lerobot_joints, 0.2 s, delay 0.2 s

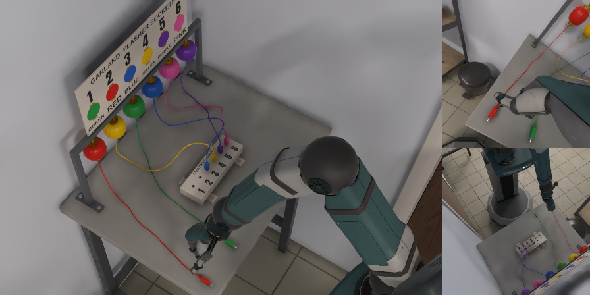R joints -18 28 128 6 17, 447 153 60, -34 8 -94, 94 6 -33, 0, tips 60 46 114, 20 51 121, 6 34 76. Torso joints 635. Camera -24 614 1501, 39 -42 -82, -72 -69 1
{"j1.pos": -18.2, "j2.pos": 27.9, "j3.pos": 128.4, "j4.pos": 5.5, "j5.pos": 17.2, "grip.pos": 0, "thumb_x.pos": 59.8, "thumb_y.pos": 46.4, "thumb_z.pos": 114.4, "index_x.pos": 20.2, "index_y.pos": 50.9, "index_z.pos": 121.1, "middle_x.pos": 5.7, "middle_y.pos": 34.5, "middle_z.pos": 76.1, "t1.pos": 635.4}

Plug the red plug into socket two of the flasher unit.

{"j1.pos": -19.0, "j2.pos": 29.4, "j3.pos": 125.8, "j4.pos": 9.7, "j5.pos": 18.2, "grip.pos": 0, "thumb_x.pos": 59.3, "thumb_y.pos": 46.0, "thumb_z.pos": 114.8, "index_x.pos": 20.3, "index_y.pos": 50.7, "index_z.pos": 120.8, "middle_x.pos": 5.7, "middle_y.pos": 34.1, "middle_z.pos": 76.6, "t1.pos": 635.5}
